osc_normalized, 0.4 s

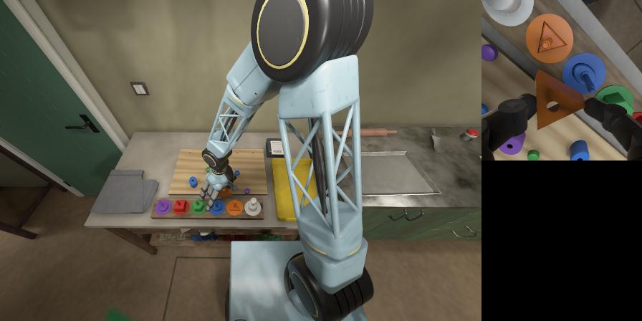R 440 290 162, 2 2 -100, -66 75 0, 50, tips 0 -38 176, 30 103 173, 0 35 178, -30 95 176. Base. Camera 15 203 924, 62 0 -78, 0 -100 0

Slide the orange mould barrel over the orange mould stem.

[-0.213, -0.262, -0.166, 0.019, -0.005, -0.312, 0.54, 0.000, 0.000, 0.000, 0.000, 0.000, 0.000, 0.000, 0.000, 0.000, 0.000, 0.000, 0.000, 0.000, 0.000, 0.000]
